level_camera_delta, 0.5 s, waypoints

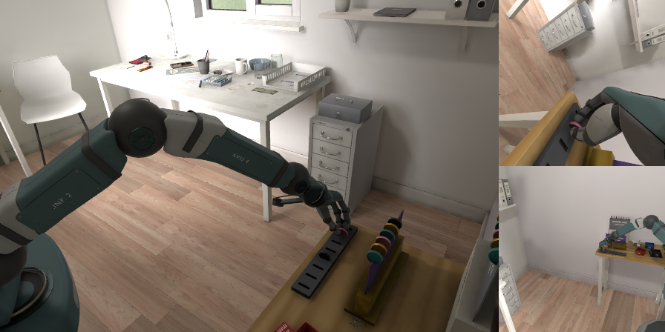R 206 626 685, 35 90 -27, 61 0 80, 9, tips 15 34 124, 21 59 125, 4 59 125. Base. Camera 659, -3 52 85, 100 5 0

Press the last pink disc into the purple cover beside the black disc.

R501499501500500500491t500504500i500494500m499496500 B500500500
